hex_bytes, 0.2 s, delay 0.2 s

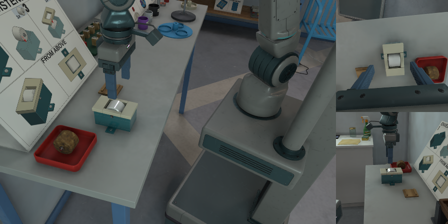R -87 388 546, 0 100 0, -23 0 -97, 80. Camera 515, 6 65 76, 100 -9 0

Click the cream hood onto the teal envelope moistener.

8347E57C9800800800461
